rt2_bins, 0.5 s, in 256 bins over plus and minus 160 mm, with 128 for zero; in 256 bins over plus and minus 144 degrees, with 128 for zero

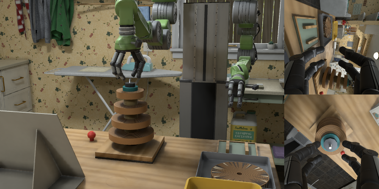R 648 -228 1159, 0 1 -100, 74 -68 0, 48, tips 19 -32 147, 18 32 147, -18 32 147, -18 -32 146. L 434 163 1029, 96 -8 -28, 28 -2 96, 32, tips 18 24 146, 18 -24 146, -18 -24 147, -18 25 147. Base. Camera 1856 139 1391, -94 -25 -24, -25 97 -2

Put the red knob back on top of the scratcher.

0 105 54 133 128 128 171 157 128 128 128 128 128 128 128 128 128 128 128 128 128 128 128 128 128 128 191 128 128 128 128 128 128 128 128 128 128 128 128 128 128 128
